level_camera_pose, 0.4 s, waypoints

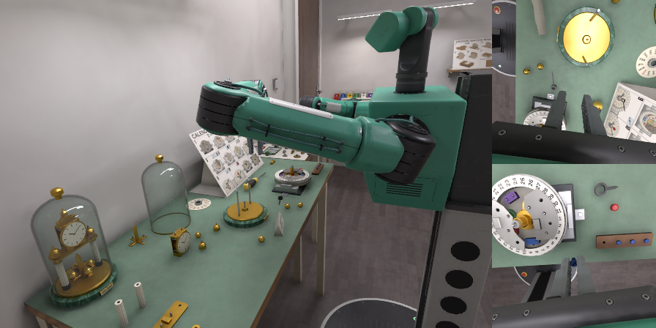R 255 402 1217, 0 100 0, 32 0 95, 10. L 13 308 985, 1 100 0, -91 1 42, 24. Base. Camera 1383, -2 34 94, 100 7 0
R564601554500600500532500595010 L503577496501600500409501542024 B500500500

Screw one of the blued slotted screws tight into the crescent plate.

R554596537500600500479500598000 L503577496500600500410500543024 B499500500
